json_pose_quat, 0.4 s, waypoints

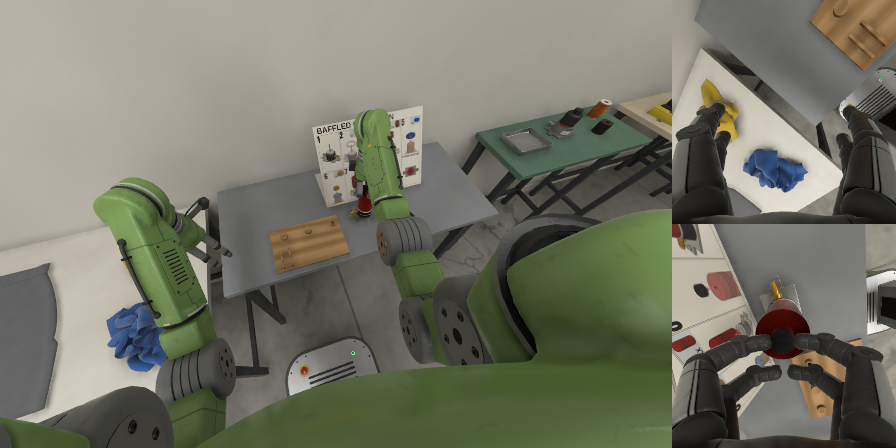R 576 -268 130, 0 0 -100, -96 27 0, 20, tips 18 -19 130, 18 17 131, -18 11 128, -18 -11 128. L 483 235 196, 26 3 -97, -76 -61 -22, 126, tips 18 74 147, 18 -74 147, -18 -74 147, -18 74 147. Base. Head -17 57. Camera 100 -21 746, 51 -16 -84, -30 -95 0
{"right": {"position": [0.576, -0.268, 0.130], "rotation": [0.002, -0.603, 0.798, 0.000], "gripper": 0.020, "thumb": [0.018, -0.019, 0.130], "index": [0.018, 0.017, 0.131], "middle": [-0.018, 0.011, 0.128], "ring": [-0.018, -0.011, 0.128]}, "left": {"position": [0.483, 0.235, 0.196], "rotation": [0.068, -0.891, 0.435, -0.111], "gripper": 0.126, "thumb": [0.018, 0.074, 0.147], "index": [0.018, -0.074, 0.147], "middle": [-0.018, -0.074, 0.147], "ring": [-0.018, 0.074, 0.147]}, "base": [0.000, 0.000, 0.000], "head": [-0.305, 1.003]}

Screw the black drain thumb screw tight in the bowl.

{"right": {"position": [0.589, -0.280, 0.129], "rotation": [0.003, -0.156, 0.988, 0.002], "gripper": 0.005, "thumb": [0.018, -0.012, 0.128], "index": [0.018, 0.008, 0.127], "middle": [-0.018, 0.009, 0.127], "ring": [-0.018, -0.008, 0.126]}}
